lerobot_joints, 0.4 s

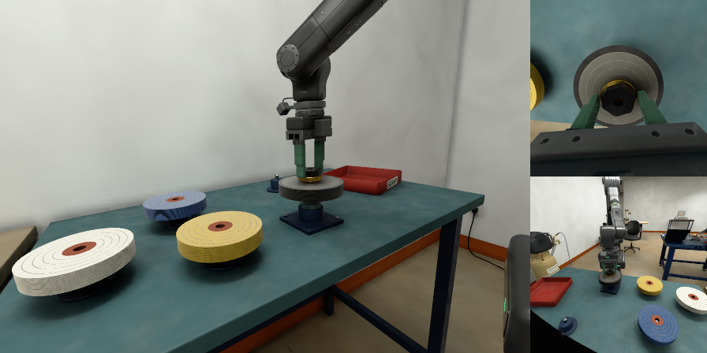R joints -11 31 93 0 56 -166, 516 21 130, 0 0 -100, -5 -100 0, 58. Torso joints 443. Camera 201 489 243, 69 -69 -22, -72 -69 -5
{"j1.pos": -10.9, "j2.pos": 31.1, "j3.pos": 93.0, "j4.pos": -0.2, "j5.pos": 55.6, "j6.pos": -166.3, "grip.pos": 53, "t1.pos": 443.0}

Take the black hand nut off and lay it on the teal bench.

{"j1.pos": -11.0, "j2.pos": 31.2, "j3.pos": 92.9, "j4.pos": -0.2, "j5.pos": 55.8, "j6.pos": -149.0, "grip.pos": 53, "t1.pos": 443.1}
